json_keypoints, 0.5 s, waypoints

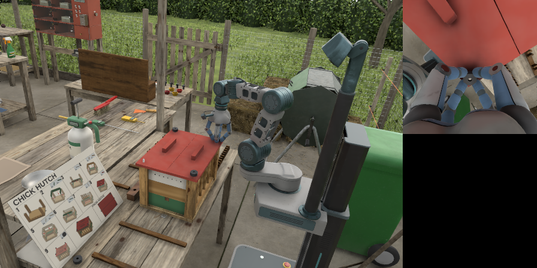R 419 -55 259, 0 0 -100, 12 -99 0, 23, tips 0 -21 157, 21 0 156, 0 21 157, -21 0 157. Base. Camera 102 1245 950, 26 -85 -45, -94 -33 8
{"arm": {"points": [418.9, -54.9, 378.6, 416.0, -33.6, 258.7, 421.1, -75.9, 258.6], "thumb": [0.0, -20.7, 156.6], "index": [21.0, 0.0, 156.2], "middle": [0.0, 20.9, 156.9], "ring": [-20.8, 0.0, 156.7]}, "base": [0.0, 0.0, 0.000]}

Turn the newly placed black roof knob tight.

{"arm": {"points": [419.8, -53.8, 379.6, 423.2, -40.5, 259.6, 416.1, -67.2, 259.6], "thumb": [0.0, 3.8, 142.5], "index": [-13.5, 0.0, 132.6], "middle": [0.0, -14.9, 132.6], "ring": [14.0, 0.0, 133.3]}}
